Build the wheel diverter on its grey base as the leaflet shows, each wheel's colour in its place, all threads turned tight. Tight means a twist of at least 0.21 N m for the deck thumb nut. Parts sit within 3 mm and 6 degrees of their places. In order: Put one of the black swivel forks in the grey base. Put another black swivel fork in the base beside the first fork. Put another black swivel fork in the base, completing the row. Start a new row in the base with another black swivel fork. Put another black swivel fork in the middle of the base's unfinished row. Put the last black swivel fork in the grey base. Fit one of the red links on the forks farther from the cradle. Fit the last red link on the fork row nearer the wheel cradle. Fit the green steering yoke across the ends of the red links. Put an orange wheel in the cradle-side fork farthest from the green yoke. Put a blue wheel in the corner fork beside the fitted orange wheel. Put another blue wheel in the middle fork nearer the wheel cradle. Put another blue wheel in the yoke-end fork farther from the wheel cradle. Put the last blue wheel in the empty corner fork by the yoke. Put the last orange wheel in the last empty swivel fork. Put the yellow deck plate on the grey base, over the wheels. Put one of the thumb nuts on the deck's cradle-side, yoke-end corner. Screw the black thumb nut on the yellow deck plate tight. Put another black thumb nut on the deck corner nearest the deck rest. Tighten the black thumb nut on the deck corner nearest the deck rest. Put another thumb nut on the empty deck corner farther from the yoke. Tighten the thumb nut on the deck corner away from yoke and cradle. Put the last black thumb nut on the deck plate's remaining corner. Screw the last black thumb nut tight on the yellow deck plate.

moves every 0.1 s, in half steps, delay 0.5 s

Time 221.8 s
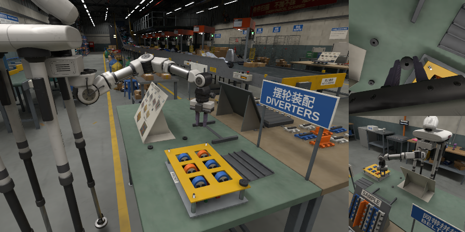C522 R528601467500600499584500446028e458531522

B475458500
B476460500
B477462500
B478464500
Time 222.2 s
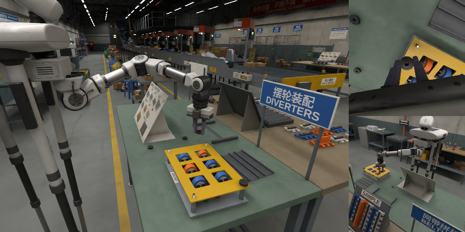C522 R522601443500600499584500446028e452531501

B480467500
B482470500
B484473500
B486475500
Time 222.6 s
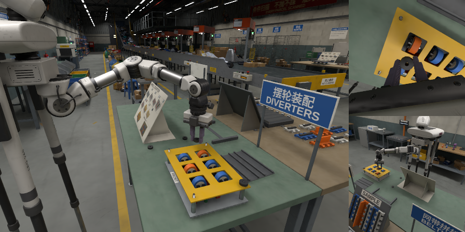C522 R518601427500600499584500446028e448531482

B488479500
B490483500
B492487500
B494490500
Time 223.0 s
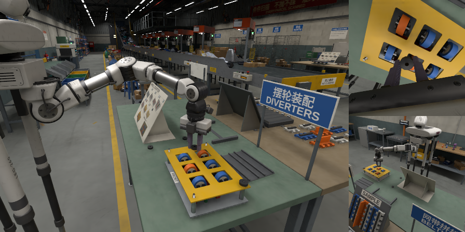C522 R515601413500600499584500446028e444531468

B496493500
hold
hold
hold
